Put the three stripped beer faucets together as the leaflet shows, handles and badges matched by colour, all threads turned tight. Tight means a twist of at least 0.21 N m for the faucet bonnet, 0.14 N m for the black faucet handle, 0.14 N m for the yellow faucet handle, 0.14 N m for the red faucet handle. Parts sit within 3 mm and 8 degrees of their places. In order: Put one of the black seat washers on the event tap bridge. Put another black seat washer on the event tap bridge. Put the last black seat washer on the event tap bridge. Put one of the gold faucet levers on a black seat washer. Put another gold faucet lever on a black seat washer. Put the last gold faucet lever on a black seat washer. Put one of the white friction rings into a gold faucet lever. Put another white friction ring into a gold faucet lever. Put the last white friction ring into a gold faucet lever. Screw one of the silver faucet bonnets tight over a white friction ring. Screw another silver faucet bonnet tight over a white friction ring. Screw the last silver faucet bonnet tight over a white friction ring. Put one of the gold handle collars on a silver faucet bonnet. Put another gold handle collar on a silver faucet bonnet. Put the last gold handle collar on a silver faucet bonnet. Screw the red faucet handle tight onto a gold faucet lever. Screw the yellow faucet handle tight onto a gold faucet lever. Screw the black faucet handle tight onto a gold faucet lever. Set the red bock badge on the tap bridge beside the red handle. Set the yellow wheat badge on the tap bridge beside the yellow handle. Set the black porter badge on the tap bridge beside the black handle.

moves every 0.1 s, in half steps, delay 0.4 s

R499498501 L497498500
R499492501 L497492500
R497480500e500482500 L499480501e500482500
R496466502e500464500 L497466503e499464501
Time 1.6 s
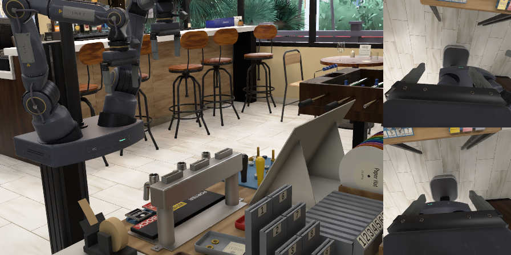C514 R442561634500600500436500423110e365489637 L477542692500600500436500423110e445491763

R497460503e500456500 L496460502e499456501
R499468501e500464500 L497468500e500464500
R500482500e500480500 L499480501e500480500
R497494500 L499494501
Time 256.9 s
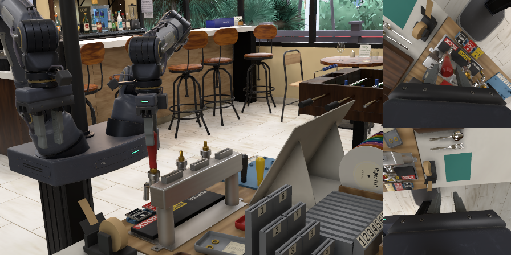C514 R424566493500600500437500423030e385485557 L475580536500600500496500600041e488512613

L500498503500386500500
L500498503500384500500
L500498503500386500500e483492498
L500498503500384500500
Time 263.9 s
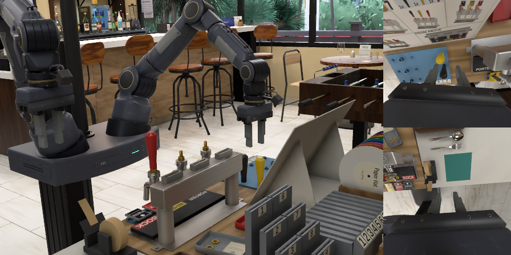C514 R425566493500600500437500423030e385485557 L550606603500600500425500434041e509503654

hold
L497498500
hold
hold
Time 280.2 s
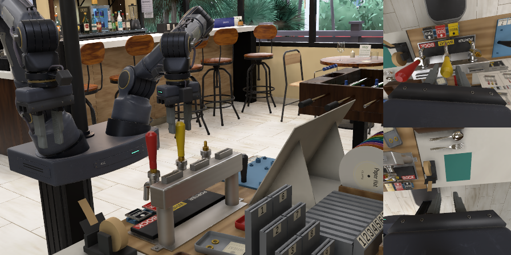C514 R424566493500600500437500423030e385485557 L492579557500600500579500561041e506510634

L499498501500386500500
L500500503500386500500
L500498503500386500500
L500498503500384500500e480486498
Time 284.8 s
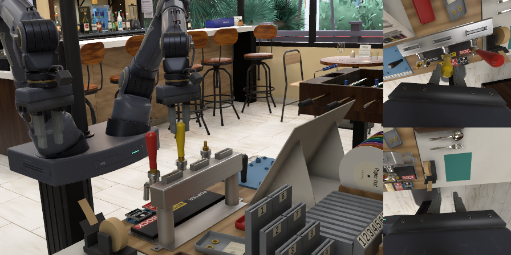C514 R424566493500600500437500423030e385485557 L492579557500600500405500467028e490497633

L500498503500616500500
L500498503500614500500
L500498503500618500500
L499498504500616500500e531526501
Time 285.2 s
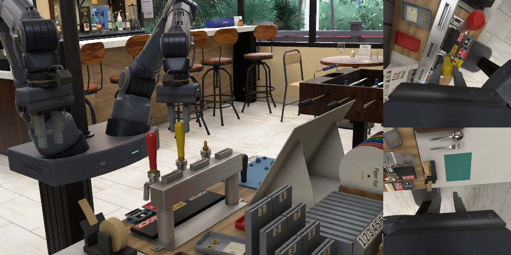C514 R424566493500600500437500423030e385485557 L492579557500600500415500552028e496501633

L499498504500614500500
L500498503500616500500
L499498504500616500500
L500498503500608500513
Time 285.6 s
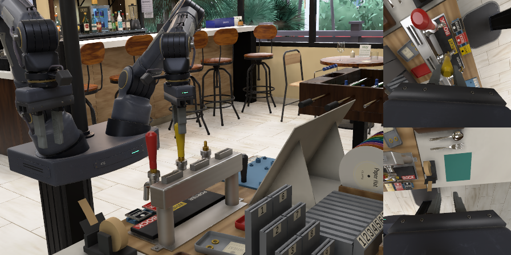C514 R424566493500600500437500423030e385485557 L492579557500600500474500597028e500504634

L500498503500568500500
L500498503500522500500
hold
hold
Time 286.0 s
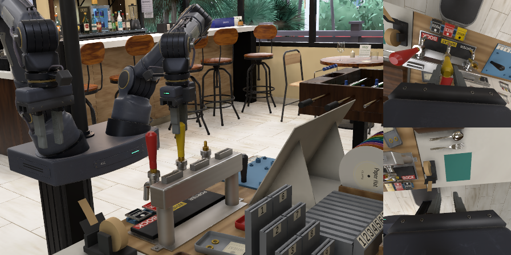C514 R424566493500600500437500423030e385485557 L492579557500600500557500582028e505509634

L499500504
hold
hold
hold
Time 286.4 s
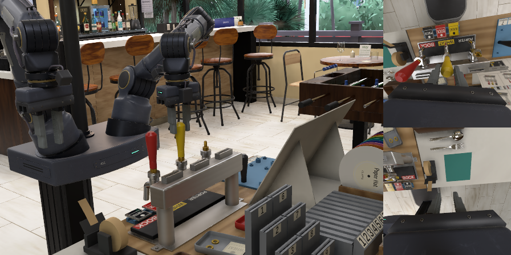C514 R424566493500600500437500423030e385485557 L492579557500600500579500561040e507510634

L499498501500452500500
L499498501500404500500
L500498503500386500500
L500498503500384500500e483484501
L500498503499386501500
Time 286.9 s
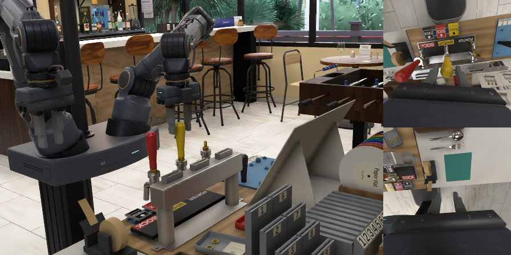C514 R424566493500600500437500423030e385485557 L492579557500600500576500565041e507510634

L500498503500386500500
L499498504500386500500
L497498503500384500500
L500498503500386500500
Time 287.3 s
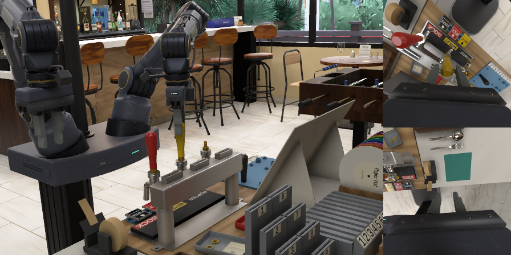C514 R424566493500600500437500423030e385485557 L492579557500600500501500600041e503506634

L500498503500388500500
L500498503500386500500
L500498503500386500500
L500498503500386500500e480490496
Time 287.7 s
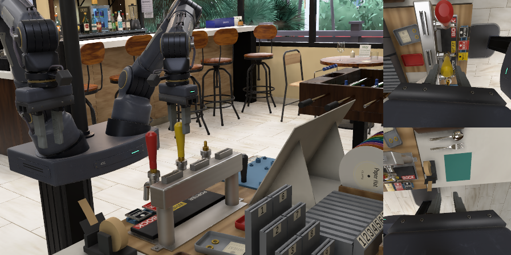C514 R424566493500600500437500423030e385485557 L492579557500600500424500565041e497501634

L500500503500386500500
L500500503500386500500
L499498501500394500460
L497498503500436500500
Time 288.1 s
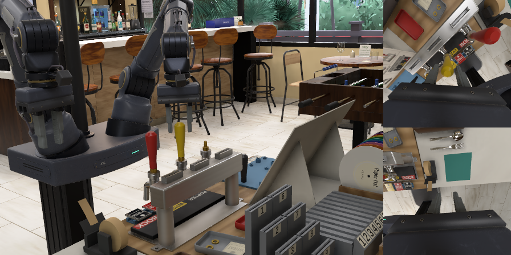C514 R424566493500600500437500423030e385485557 L492579557500600500401500484041e491498633

L499498504499476499500
L502498504
hold
hold
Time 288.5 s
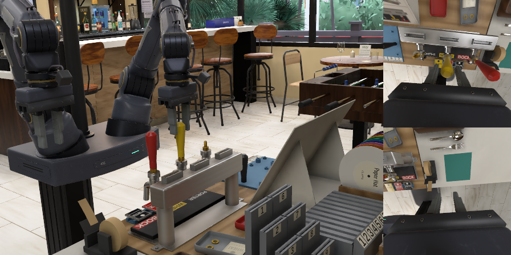C514 R424566493500600500437500423030e385485557 L492579557500600500442500419041e486495631

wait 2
L500498503500546500500
L500498503500592500500
L500498503500608500500
L500498503500606500500
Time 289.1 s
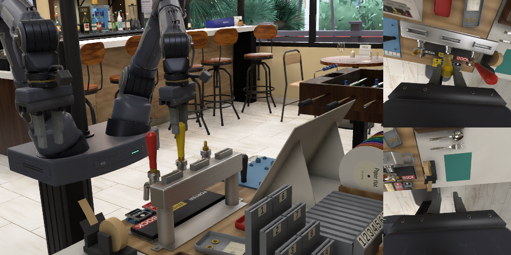C514 R424566493500600500437500423030e385485557 L492579557500600500446500416028e485495631

L500498503500608500500
L500498503500606500500
L500498503500610500500
L500498503500608500500e530520502
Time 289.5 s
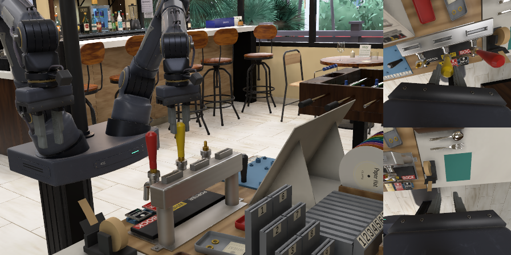C514 R424566493500600500437500423030e385485557 L492579557500600500410500456028e488496632

L500498503500606500500
L500498503500598500500
L500498503500582500500
L500498503500562500500
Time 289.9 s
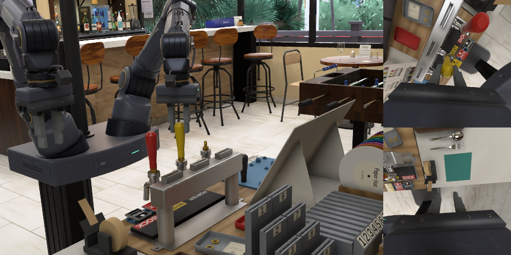C514 R424566493500600500437500423030e385485557 L492579557500600500406500535028e494499633

L500498503500558500500
L497498503500558500500
L497498503500558500500
L499498504499558501500
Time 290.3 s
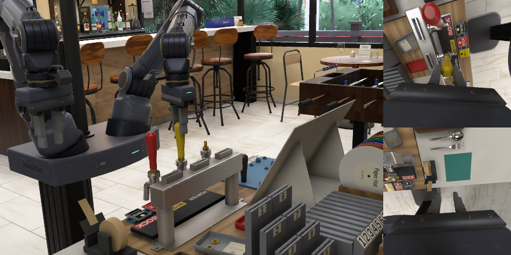C514 R424566493500600500437500423030e385485557 L492579557500600500452500588028e499503634

L499498504499558501500
L499498504500558500500
L497500503500556500500e515518498
L499500504500554500500
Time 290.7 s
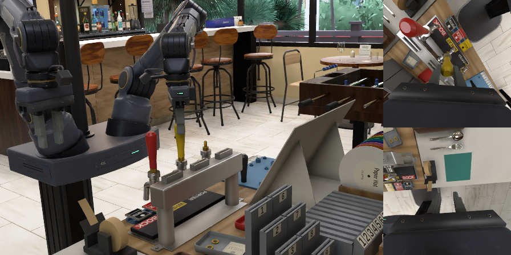C514 R424566493500600500437500423030e385485557 L492579557500600500491500600028e501505634

L500500503500534500500
L500500503500514500500
hold
hold
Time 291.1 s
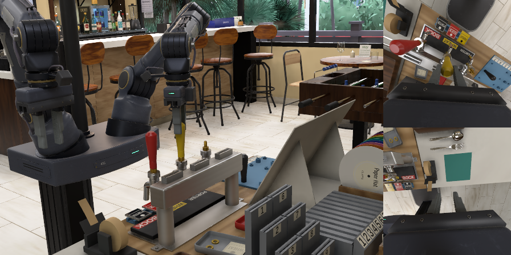C514 R424566493500600500437500423030e385485557 L492579557500600500531500595029e504507634

L499500504500504500513
hold
hold
hold
hold
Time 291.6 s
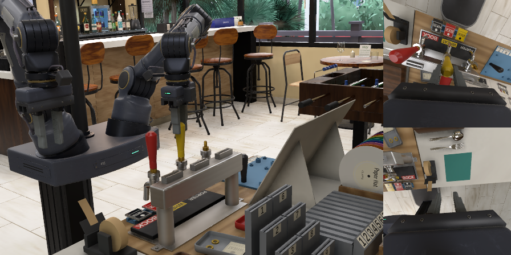C514 R424566493500600500437500423030e385485557 L492579557500600500544500590028e505508634

hold
hold
hold
L500478503
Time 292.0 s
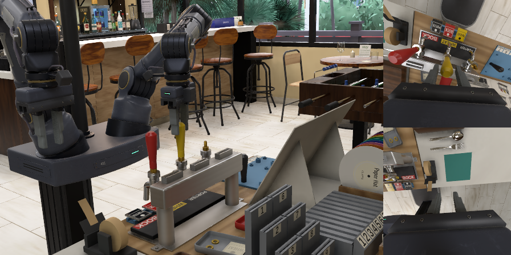C514 R424566493500600500437500423030e385485557 L492579557499600500546500589041e505508634

L500456503500498500500
L503434508500488500500
L513424519500472500500
L534444543500444500500
L554480566500420500500
L569512582500402500500
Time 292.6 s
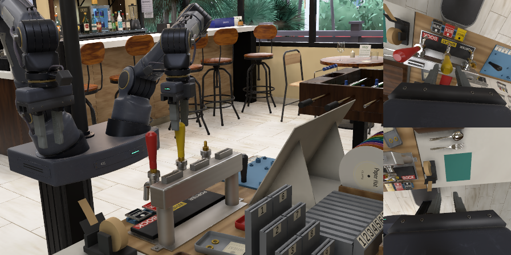C514 R424566493500600500437500423030e385485557 L492575557499600500545500589041e504507634

L572534588500394500500
L573550586500390500500
L572560585500388500500e502488555
L567564581500390500500
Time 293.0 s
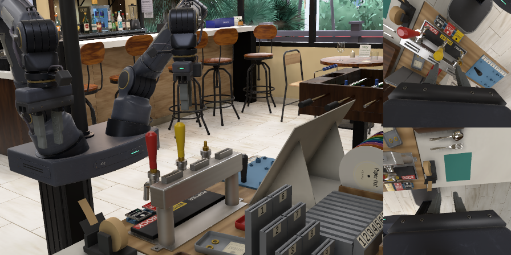C514 R424566493500600500437500423030e385485557 L499564566500600500507500600041e502500644

L566566580500392500500
L564570578501390501500
L563576577501388501500
L558578573501392499500
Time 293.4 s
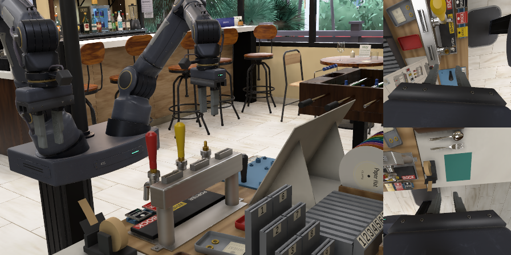C514 R424566493500600500437500423030e385485557 L515575584500600499431500573041e501495659

L555582570501392499500
L549580559500398500500
L538574547500414500500
L522554530499446499500
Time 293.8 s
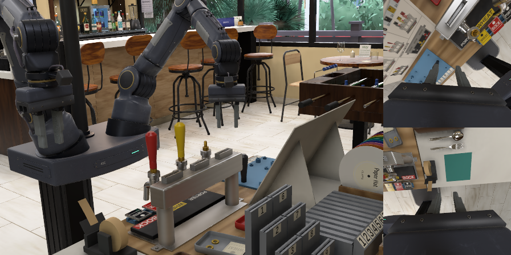C514 R424566493500600500437500423030e385485557 L531593603500600500401500488041e502495665

L509534514499476499500
L502516504501492499500
L499504501
hold
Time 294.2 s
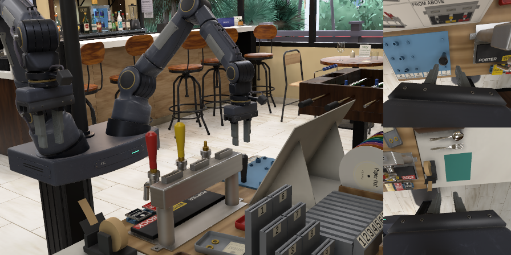C514 R425566493500600500437500423030e385485557 L540608614499600500429500430041e506498663

hold
hold
hold
L497498500
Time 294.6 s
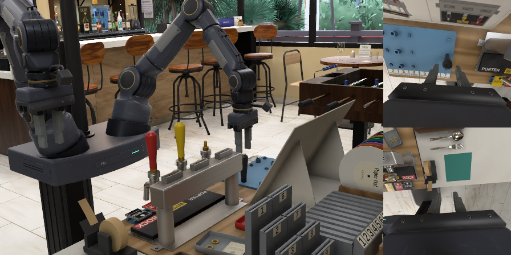C514 R424566493500600500437500423030e385485557 L541613616500600500437500422041e508500661

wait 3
L499508501
L499520501
L499532501
L499536501
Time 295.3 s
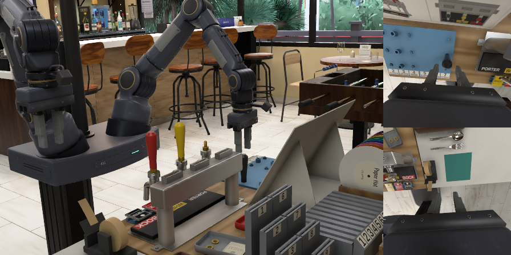C514 R424566493500600500437500423030e385485557 L541613615500600500437500422041e507500661

L499530501
L499522501
L499512501
L500506503
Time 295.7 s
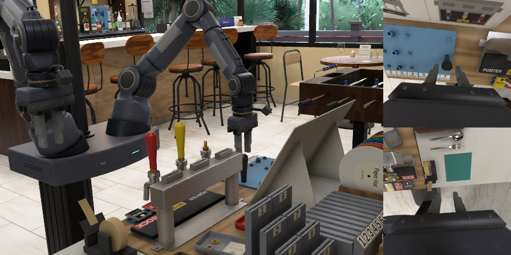C514 R424566493500600500437500423030e385485557 L541617615500600500437500422041e509502660

L500502503
hold
L499498501499500501460
hold
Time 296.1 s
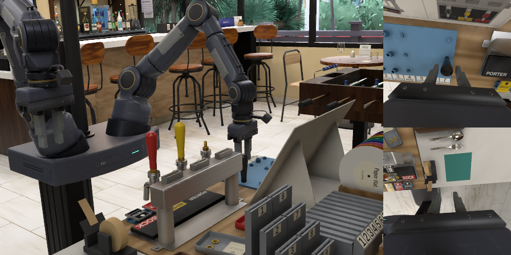C514 R424566493500600500437500423030e385485557 L541622615500600500437500422041e511505658

hold
hold
hold
hold
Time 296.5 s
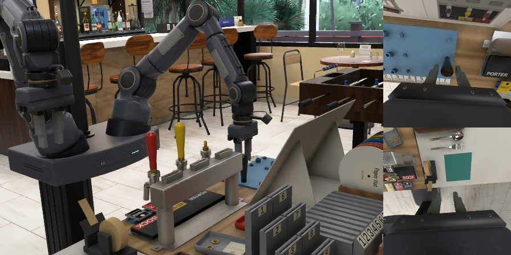C514 R424566493500600500437500423030e385485557 L541623616500600500437500422041e512505658

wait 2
L499480501
L497456500499494499500e485480516
L491426492500466500500e467464516
L482404484500432500500e451454507
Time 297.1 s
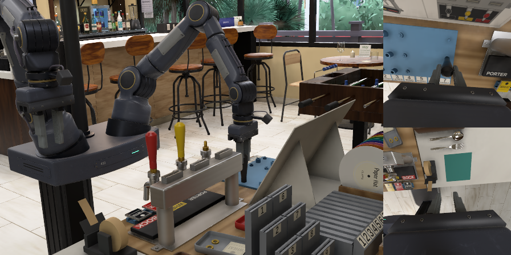C514 R424566493500600500437500423030e385485557 L541623615500600500437500422028e512505658

L471394469500408500500e440450498
L462396458500396500500e441456491
L454404449501390501500
L450410445501388501500
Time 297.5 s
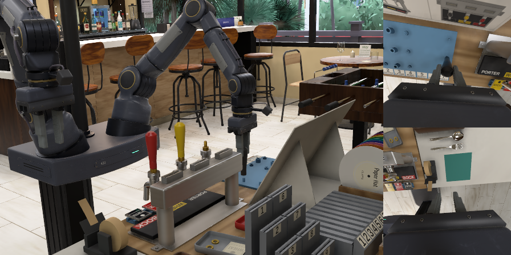C514 R425566493500600500437500423030e385485557 L540614615500600500446500416028e508500661

L445416441500390500500
L444420437499392501500
L441428434499392501500
L438438432500392500500
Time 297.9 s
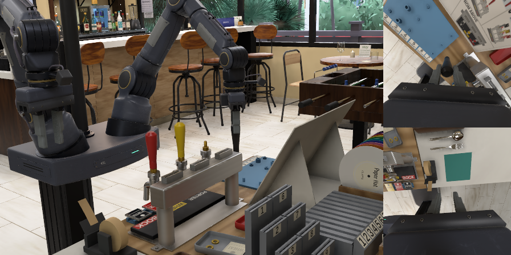C514 R424566493500600500437500423030e385485557 L533592606500600500518500402028e495490660

L441454434500402500500
L448474444500420500500
L464498463500448500500
L482514481499474499500
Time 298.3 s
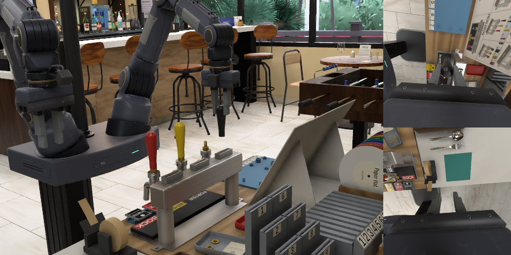C514 R424566493500600500437500423030e385485557 L521574592500600500585500447028e484485654

L496512496
hold
hold
hold
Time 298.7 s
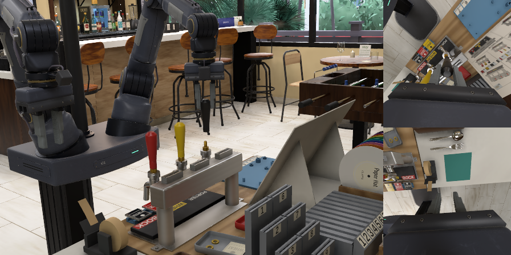C514 R424566493500600500437500423030e385485557 L510569579500600501600500503028e477485646

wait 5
L499512504
L499524504
L500530503
L500530503
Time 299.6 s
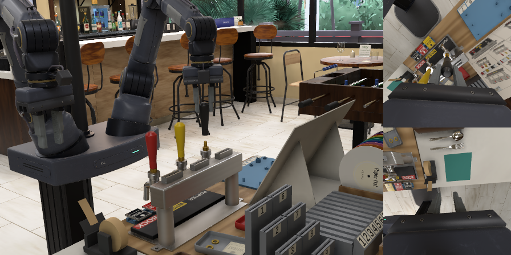C514 R424566493500600500437500423030e385485557 L509570578500600500600500507028e477485645

L500522503
L500510503
hold
hold
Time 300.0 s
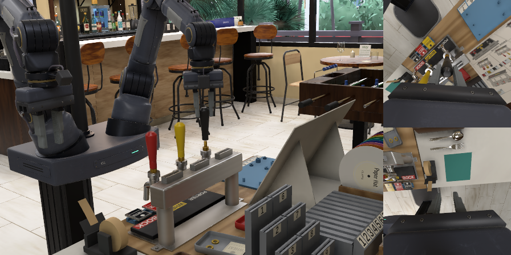C514 R424566493500600500437500423030e385485557 L509575578500600500600500507028e477486644

L500500503500546500500
L500500503500592500500
L500500503500608500500e531510514
L500500503500610500500
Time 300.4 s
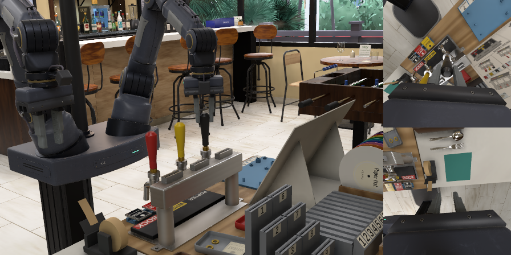C514 R424566493500600500437500423030e385485557 L509578578500600500600500507028e478486643

L500500503500610500500
L500500503500610500500
L500500503500612500500
L500500503500612500500
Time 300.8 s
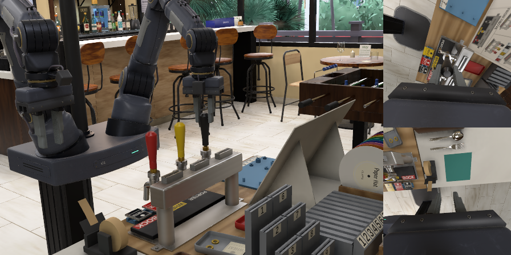C514 R424566493500600500437500423030e385485557 L509578578500600500588500453028e482487645

L500500503500610500500
L500500503500612500500
L500500503500610500500
L500500503500612500500
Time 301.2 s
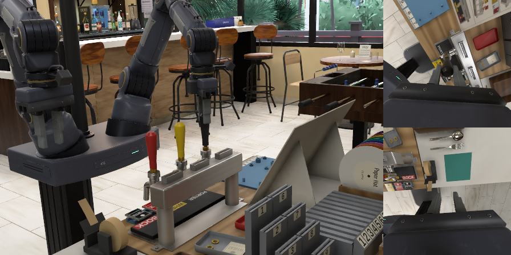C514 R424566493500600500437500423030e385485557 L509578578500600500514500401028e488489648

L500500503500612500500e530516508
L500500503500608500500
L500500503500612500500
L499500501499612499500
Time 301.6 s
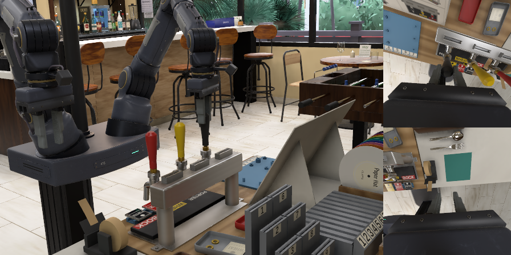C514 R424566493500600500437500423030e385485557 L510578578500600500444500417028e492491650

L499500501499610499500
L500500500500610500500
L501500501500612500500
L500500503499612499500
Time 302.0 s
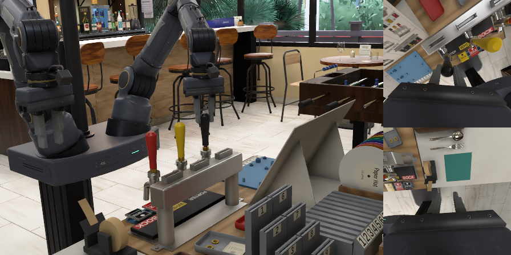C514 R424566493500600500437500423030e385485557 L510578578500600500401500488028e497494652

L499500501499612499500
L499500501499608499500e527522505
L499500501500612500500
L499500501499610501500
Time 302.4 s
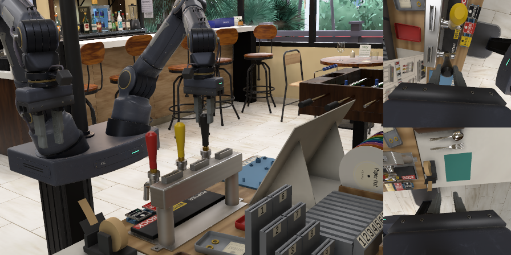C514 R424566493500600500437500423030e385485557 L510578578500600500424500565028e502497653

L499500501499612501500
L499500501500606500513
L499500501499566501500
hold
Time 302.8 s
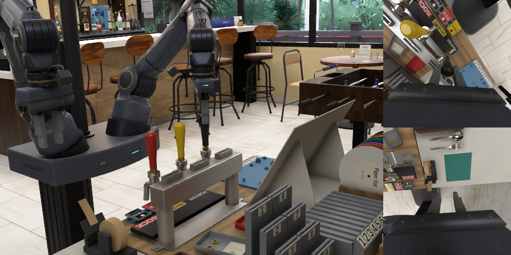C514 R424566493500600500437500423030e385485557 L510578578500600501498499600028e507501654

hold
hold
hold
hold
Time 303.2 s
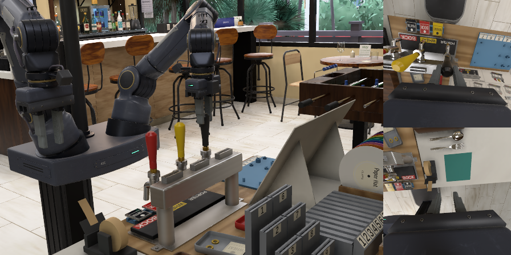C514 R424566493500600500437500423030e385485557 L510578579500600500564500577028e511505655

hold
L500500503500452500500
L500500503500404500500
L499498501500386497500
L499498501501384499500e480482493
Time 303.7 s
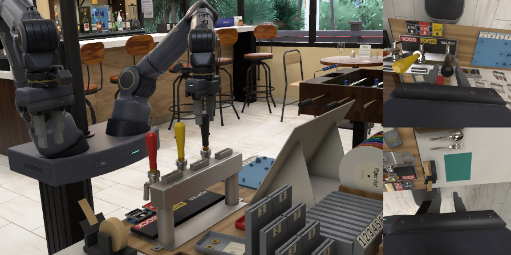C514 R424566493500600500437500423030e385485557 L509579578499600500564500577041e511505655

L499498501500386500500
L500498503500386500500
L499498504500386500500
L499498501500386500500
